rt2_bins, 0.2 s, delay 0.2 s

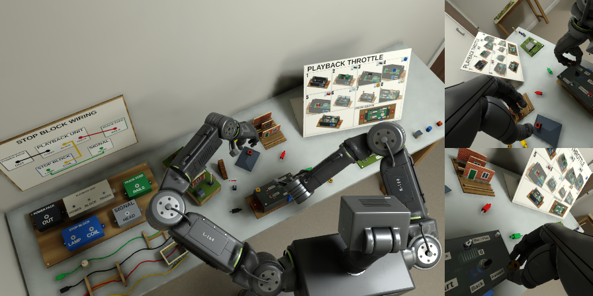R 397 -7 930, 0 0 -100, 77 -64 0, 12, tips 10 25 105, 20 50 105, 5 49 105, -8 36 47, -18 35 43. L 504 170 1081, 0 0 -100, -33 94 0, 24, tips 13 -21 104, 20 -57 105, 6 -57 105, -8 -33 56, -18 -33 50. Base. Camera -136 378 2256, 48 -10 -87, -17 -99 2

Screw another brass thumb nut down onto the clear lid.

0 128 128 128 128 128 212 204 128 128 128 128 128 128 128 129 128 128 128 128 128 128 128 128 128 128 128 128 128 180 128 128 128 128 128 128 128 128 128 128 128 128 128 128 128 128 128 128
